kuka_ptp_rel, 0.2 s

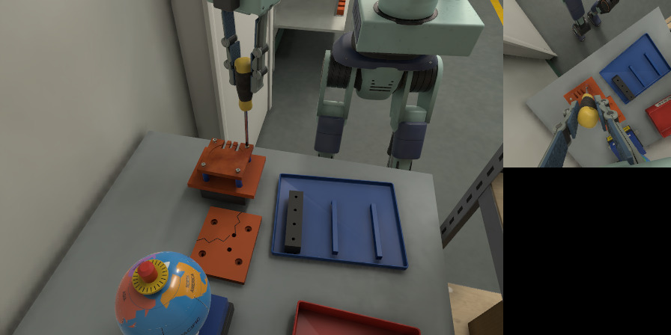R joints 44 24 4 95 -2 60 165, 410 -333 265, 1 -1 -100, 43 90 -1, 32. Torso joints 397. Base. Camera 902 -241 589, -65 -12 -75, -14 99 -3

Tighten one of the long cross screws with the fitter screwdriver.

GRIP(23.0)
